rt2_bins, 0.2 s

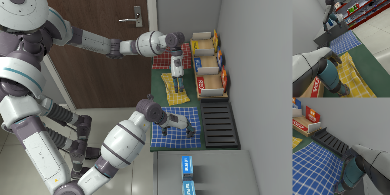R 732 -217 91, 1 1 -100, 100 0 1, 90, tips 22 2 153, 30 113 155, 6 113 154. L 743 143 44, 1 1 -100, -18 98 1, 90, tips 22 -2 153, 30 -113 155, 5 -113 154. Base. Camera 689 -820 1125, -8 62 -78, 100 3 -8

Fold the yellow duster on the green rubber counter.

0 128 128 128 128 128 128 62 128 128 128 128 128 128 128 128 128 128 128 120 128 128 128 62 128 128 128 128 128 128 128 128 128 128 128 128
